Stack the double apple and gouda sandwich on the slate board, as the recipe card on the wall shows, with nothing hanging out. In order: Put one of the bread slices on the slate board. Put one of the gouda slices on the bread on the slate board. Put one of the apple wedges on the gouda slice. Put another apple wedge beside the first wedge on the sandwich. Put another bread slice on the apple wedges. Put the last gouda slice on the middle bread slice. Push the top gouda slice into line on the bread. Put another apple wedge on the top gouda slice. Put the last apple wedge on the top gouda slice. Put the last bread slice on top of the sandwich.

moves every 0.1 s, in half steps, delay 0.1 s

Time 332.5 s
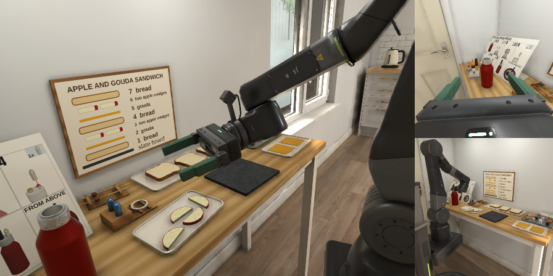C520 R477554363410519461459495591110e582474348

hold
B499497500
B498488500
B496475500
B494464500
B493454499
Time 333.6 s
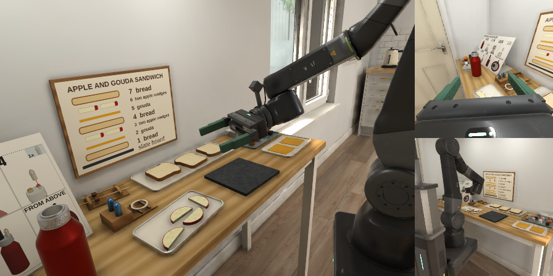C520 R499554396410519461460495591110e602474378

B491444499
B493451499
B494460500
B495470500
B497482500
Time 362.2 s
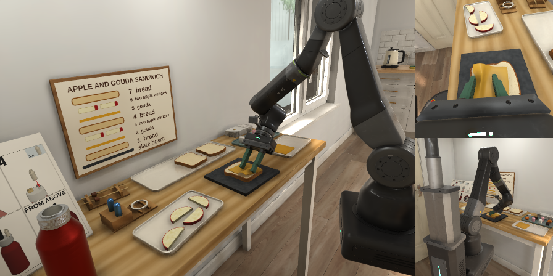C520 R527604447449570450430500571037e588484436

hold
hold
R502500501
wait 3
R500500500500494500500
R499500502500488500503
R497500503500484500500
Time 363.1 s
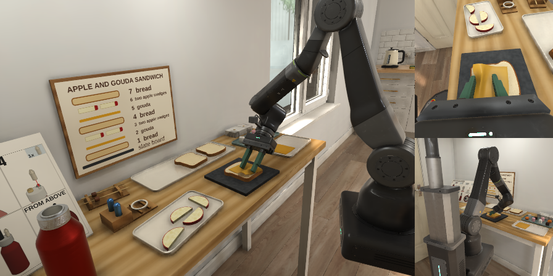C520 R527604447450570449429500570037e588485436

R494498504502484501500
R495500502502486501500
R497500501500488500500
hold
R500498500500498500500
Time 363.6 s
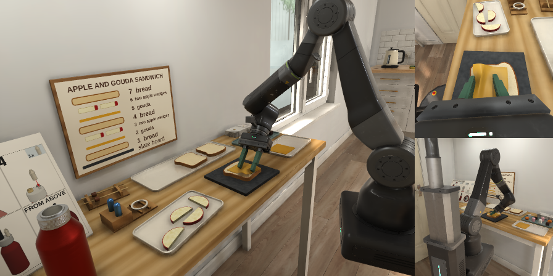C520 R526605449458571443420500560040e585487439

R501498498
hold
R501500498
hold
R501500498500500500504
R501500498499500497500
R501500498499500497507
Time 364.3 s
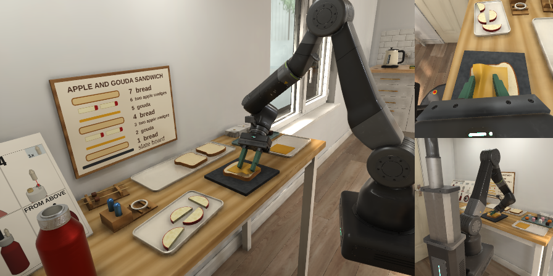C520 R526604449458571443419500559040e584487439

R498500499500498500500
R498500499500494500509
R498500499500494500500
R498500499500494500500
R496500499500494500500
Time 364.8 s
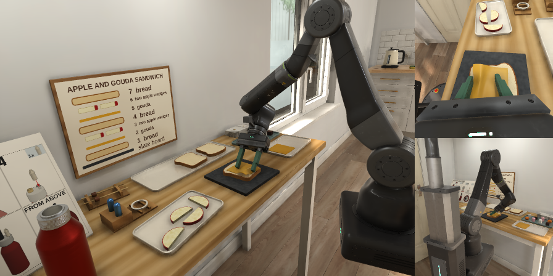C520 R525605449461571441417502556050e583488439

R496500499500496500500
R498500499500498500500
hold
hold
hold
R501480498
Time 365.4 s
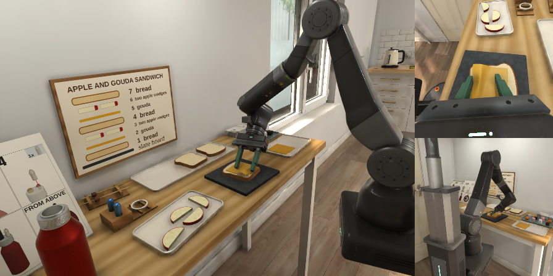C520 R524605449463570439416502554050e582488440

R494462492500500500497
R471460468
R444468444
R425478426499502502500
R416488415499504504500
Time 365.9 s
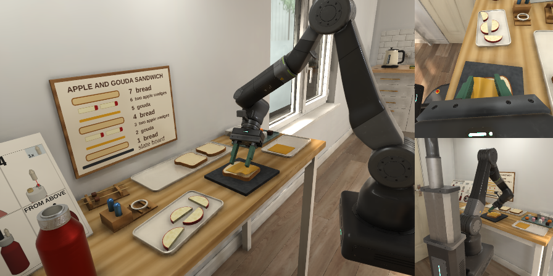C520 R518597442463571440416502554047e583485433

R409494410499506504500
R407498409499508502500
R409500410499510502500
R410498413499510504497
R416500419499510504500
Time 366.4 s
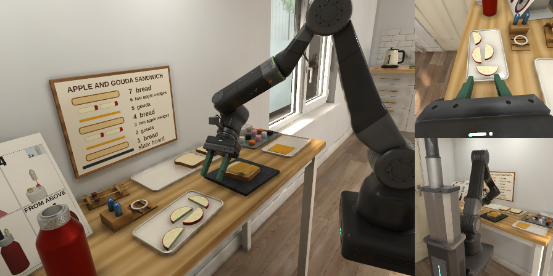C520 R492596418459570441419501558047e575487422

R425506426499512502500
R439508440499512502500
R453512453499508504500
R473516473
R489518490500502500500
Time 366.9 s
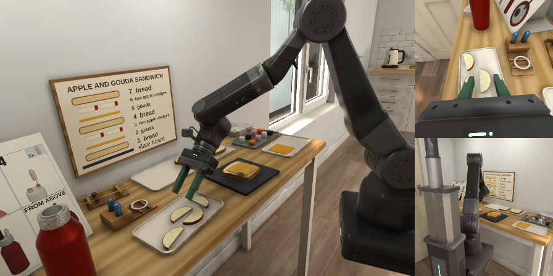C520 R474597401453569445424500565044e565491414

R498510499500502500500
hold
hold
hold
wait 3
R504498501
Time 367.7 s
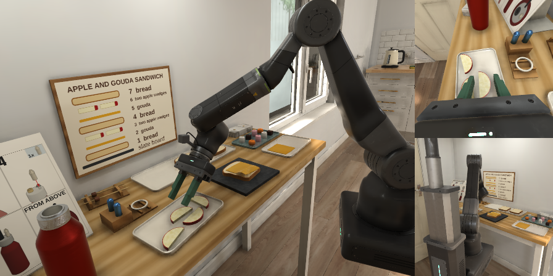C520 R471600398451568445425500566044e563492413

hold
R502498501
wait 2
R499510497
R498524495500498500500
R498530495
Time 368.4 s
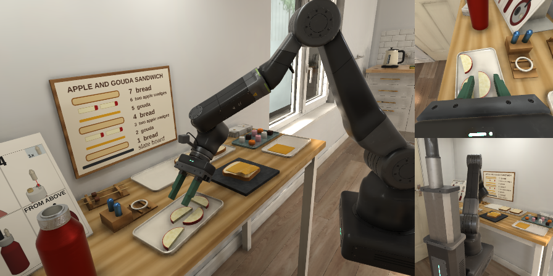C520 R471601398451568445425500566044e562493413

R501526498500498500500
R503522499
R503518499
hold
hold
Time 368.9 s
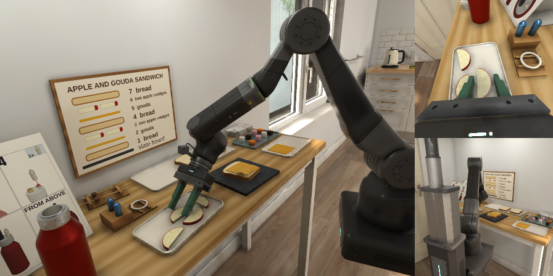C520 R471609397452568445424500565044e557496414

hold
R502500501500500500485
hold
hold
hold
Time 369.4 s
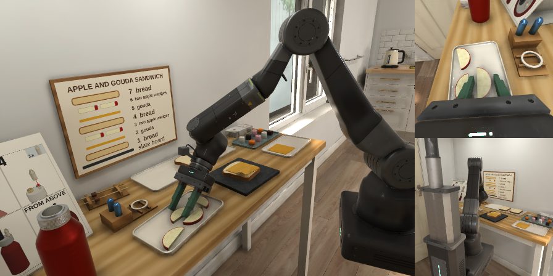C520 R471609397453568445424500565044e557497414

hold
hold
R502496501
R502492501499500502497
R502486501
R502478501500500500497
